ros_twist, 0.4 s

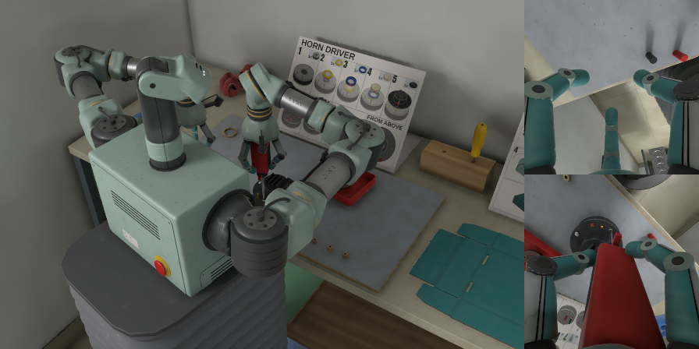R 369 125 991, 0 3 -100, -32 95 3, 40, tips 0 -26 144, 31 9 145, -21 15 144. L 330 356 946, 0 0 -100, 29 -96 0, 60, tips 0 38 146, 33 -19 146, -33 -19 146. Base. Camera -456 -784 1986, 51 57 -64, 71 -70 -5

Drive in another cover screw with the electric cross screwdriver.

right_twist: {linear: {x: -0.002, y: -0.001, z: 0.012}, angular: {x: 0.00, y: 0.01, z: 0.54}}
right_gripper: {position: 0.025}
right_thumb: {thumb_x: 0.000, thumb_y: 0.000, thumb_z: 0.000}
right_index: {index_x: -0.003, index_y: 0.003, index_z: 0.000}
right_middle: {middle_x: 0.000, middle_y: 0.000, middle_z: 0.000}
left_twist: {linear: {x: 0.000, y: 0.000, z: 0.000}, angular: {x: 0.00, y: 0.00, z: 0.00}}
left_gripper: {position: 0.060}
left_thumb: {thumb_x: 0.000, thumb_y: 0.000, thumb_z: 0.000}
left_index: {index_x: 0.000, index_y: 0.000, index_z: 0.000}
left_middle: {middle_x: 0.000, middle_y: 0.000, middle_z: 0.000}
cmd_vel: {linear: {x: 0.000, y: 0.000}, angular: {z: 0.000}}
